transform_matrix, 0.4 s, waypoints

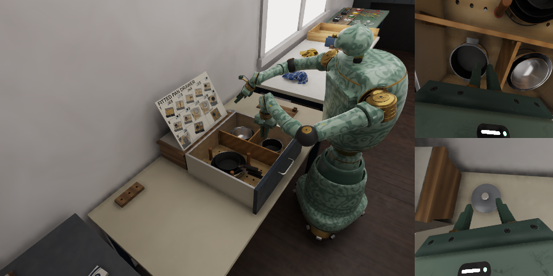R 604 -399 861, 59 -21 -78, -34 -94 0, 52. L 505 25 870, 3 7 -100, 75 -66 -2, 13. Base. Camera 774 1116 1768, 3 -78 -63, -100 2 -8
right matrix: 0.729 -0.342 0.592 0.604 -0.267 -0.940 -0.215 -0.399 0.630 -0.001 -0.776 0.861; gripper: 0.052
left matrix: 0.664 0.747 0.032 0.505 0.744 -0.664 0.068 0.025 0.072 -0.021 -0.997 0.870; gripper: 0.013
base: 0.000 0.000 0.000

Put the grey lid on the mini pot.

right matrix: 0.775 -0.407 0.483 0.645 -0.343 -0.914 -0.219 -0.414 0.530 0.004 -0.848 0.791
left matrix: 0.741 0.648 0.177 0.517 0.621 -0.761 0.187 0.115 0.256 -0.028 -0.966 0.930; gripper: 0.040
